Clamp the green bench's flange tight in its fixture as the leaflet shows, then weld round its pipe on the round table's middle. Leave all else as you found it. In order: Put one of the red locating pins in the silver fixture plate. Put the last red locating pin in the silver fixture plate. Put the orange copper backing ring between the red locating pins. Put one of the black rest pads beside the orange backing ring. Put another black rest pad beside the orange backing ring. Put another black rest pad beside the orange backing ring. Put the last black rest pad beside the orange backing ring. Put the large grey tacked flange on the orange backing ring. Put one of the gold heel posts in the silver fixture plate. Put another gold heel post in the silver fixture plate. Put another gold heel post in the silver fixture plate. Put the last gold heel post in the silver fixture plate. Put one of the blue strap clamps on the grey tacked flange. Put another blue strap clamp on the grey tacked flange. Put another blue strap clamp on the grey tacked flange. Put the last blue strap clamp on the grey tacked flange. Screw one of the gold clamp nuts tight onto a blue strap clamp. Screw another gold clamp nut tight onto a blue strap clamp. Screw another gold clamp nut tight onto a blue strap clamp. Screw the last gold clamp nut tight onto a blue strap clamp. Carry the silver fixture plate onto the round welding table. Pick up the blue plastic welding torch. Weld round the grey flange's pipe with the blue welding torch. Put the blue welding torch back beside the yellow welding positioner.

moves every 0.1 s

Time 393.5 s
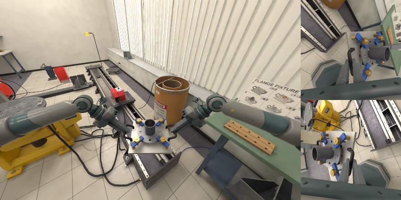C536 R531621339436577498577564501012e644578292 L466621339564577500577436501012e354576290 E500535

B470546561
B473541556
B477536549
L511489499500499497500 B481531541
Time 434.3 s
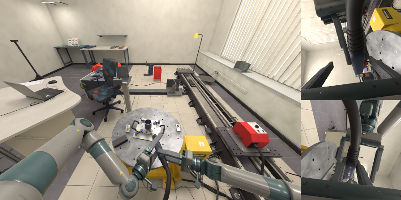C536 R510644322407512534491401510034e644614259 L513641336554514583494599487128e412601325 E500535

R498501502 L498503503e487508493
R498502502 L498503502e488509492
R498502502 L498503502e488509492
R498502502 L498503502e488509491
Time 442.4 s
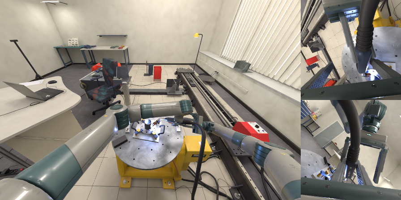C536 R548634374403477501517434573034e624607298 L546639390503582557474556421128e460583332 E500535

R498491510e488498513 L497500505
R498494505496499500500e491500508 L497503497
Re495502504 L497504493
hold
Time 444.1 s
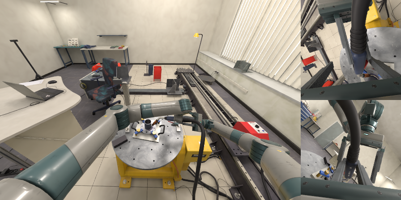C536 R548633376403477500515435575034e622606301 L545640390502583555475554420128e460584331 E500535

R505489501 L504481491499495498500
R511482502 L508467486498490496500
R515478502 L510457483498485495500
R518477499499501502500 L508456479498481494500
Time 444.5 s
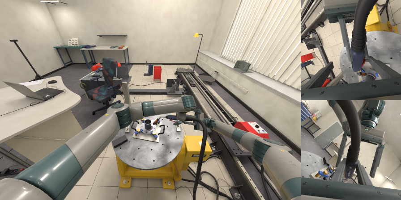C536 R551630377403478500515435575034e623604301 L547633387500584554484553417128e464581331 E500535

R518479496500502502500 L503462476498478494500
R517484490501503502500 L493473476498476493500
R515487485502503502500 L486483477498475493500e506497499
R512491480503504502500 L479491481498475493500e496494502
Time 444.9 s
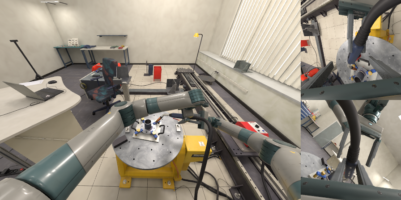C536 R557625375403476502518433572034e629602297 L547623380494586551509552415128e468578331 E500535

R510494478504504502500 L475496483497475492500e490488505
R508496476504504501500 L472500488496476492500e484481508
R507497475505504501500 L469502491495476492500e480478509
R505498473505503501500 L468504495494476492500e480477509
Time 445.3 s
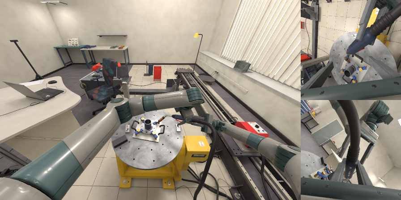C536 R560624368403476504521429567034e636601289 L539623376488588546536547419128e463573333 E500535

R504499473505504501500 L467504498494476492500e479485507
R502499472505504501500 L467505501493476492500e478492505
R500499472505504500500 L467506502493476492500e479492505
R499499471505503500500 L466505504493475493500e479497503
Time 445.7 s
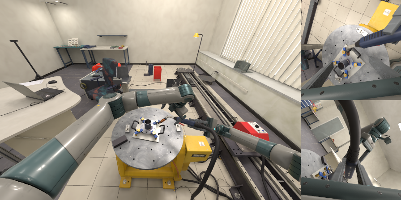C536 R561625360403476507524424560034e642601281 L529625376485592536560537430128e455569336 E500535

R498501471505503500500 L467505504494475493497e481500503
R497501471506504500500 L468505503494475493500
R495501470506504500500 L469507502494476493494e477506501
R494500470506504499500 L469508501495476493500e478507501
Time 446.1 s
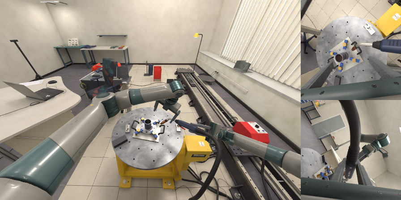C536 R561626351403477509525419553034e647599273 L519627377484595525580527447128e448570336 E500535

R492500469506504499500 L469509500495476493490e476508500
R491502469505504498500 L468511499495475493500
R490502469505504498500 L468512499495475493497
R489501470505504498500 L468515500496475493500
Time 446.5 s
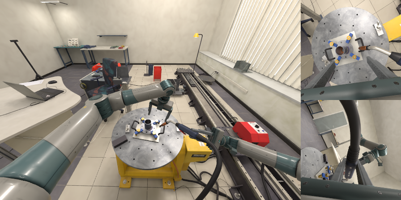C536 R559628342403479512524414545034e651597266 L509631378486598516593518470114e439573336 E500535

R488501471506503498500 L468517500496476492497
R487501472505503498500 L467522500496476493500
R487501473505503498500 L468525500496476492500
R487500475504503498500 L469531500495475493500
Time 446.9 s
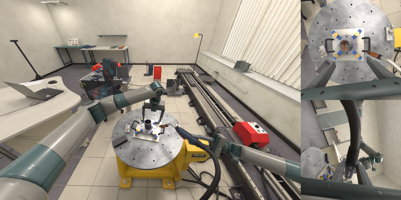C536 R555629333403482514522410537034e654595260 L500637378491599508599509495111e430580335 E500535

R488500477504503499500 L471535501495476493500
R489499482503502499500 L476540500496478494500
R491499486502502500500 L481542500497481494500
R494498491 L487537499498485496500
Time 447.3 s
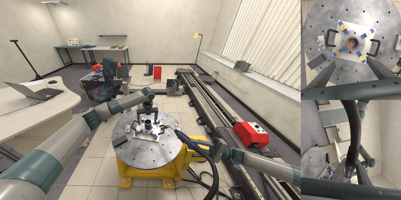C536 R552630327403484516521408532034e656594256 L492649379497600502598503520111e422590331 E500535

L493528499499490497500e495515494
R498497497499500501500 L497516499
L499507499500498499500
L499502499
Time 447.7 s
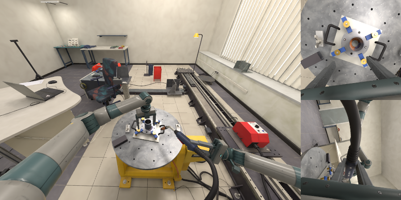C536 R551630326403484517520407532034e656594255 L490657379499600501596500528111e420593329 E500535

hold
hold
hold
L499506499
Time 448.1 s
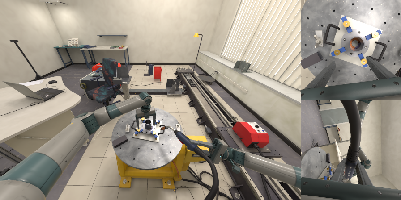C536 R551630326403484516520407532034e656594255 L490657379500600500596500529111e420594329 E500535

L499514499
L499524499
L499530499
L499533499
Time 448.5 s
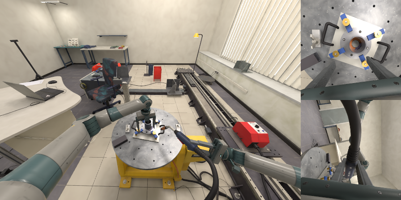C536 R551630326403484516520407532034e656594255 L490665379500600500596500529111e421597328 E500535

L499532499
L499526499
L499520499
L499512499500505500500
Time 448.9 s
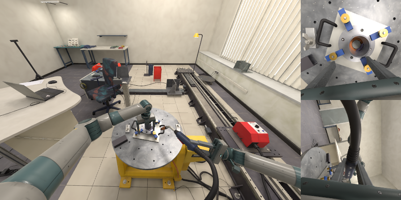C536 R551630326403484516520407532034e656594255 L490673379500600500596500528111e422601327 E500535

L499506499500510500500
L498502499500515500500
L495499499500517500500
L493499501501518500500
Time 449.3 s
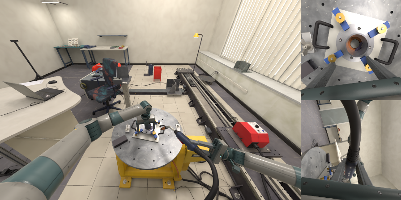C536 R551630326403484516520407532034e656594255 L489675379500600500599500516111e422601327 E500535

L491499502501521500500
L489499503500524500500e494491503
L487499504500529500500
L486498506500531500500
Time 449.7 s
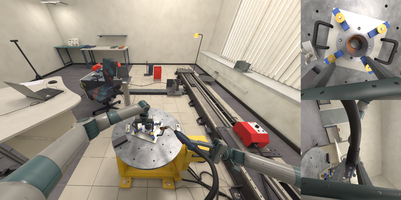C536 R551630326403484516520407532034e656594255 L486675380500600500600500496111e420600327 E500535

L486498507501533500500
L487498507500533500500
L489498508501534500500
L490498507500533500500
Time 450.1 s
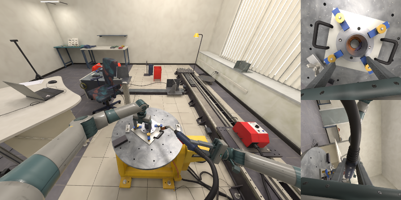C536 R552630326403484516520407532034e656594255 L482675383500600500594500465111e418597327 E500535

L490498508500531500500
L490498510500529500500
L490498512501528500500
L492499512501528500500
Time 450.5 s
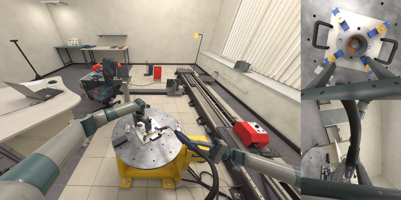C536 R551630326403484516520407532034e656594255 L479674386500600500579500439111e417595328 E500535

L493499512501528500500
L494499512500528500500
L494499513500528500500
L495499513500528500500
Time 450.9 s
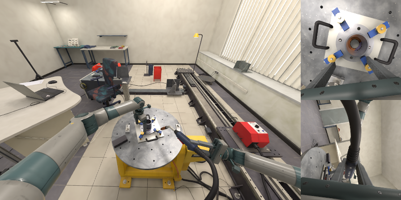C536 R551630326403484516520407532034e656594255 L477675391500600500559500419111e419594329 E500535

L497499513501528500500e511491505
L498499513501528500500
L499499513501527500500
L499499511500524500500
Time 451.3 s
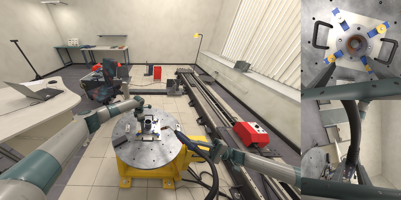C536 R551630326403484516520407532034e656594255 L477675395500600500534500406111e422591331 E500535

L500499509501520500500
L500499507501517500500
L500499506501515500500
hold
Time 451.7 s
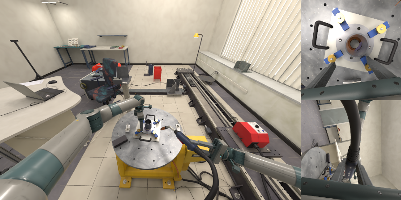C536 R551630326403484516520407532034e656594255 L477675398500600499520499402111e426590332 E500535

R499497499 L500498502
L500497500501500500500
L500493500501493500500
L500486499501491500500
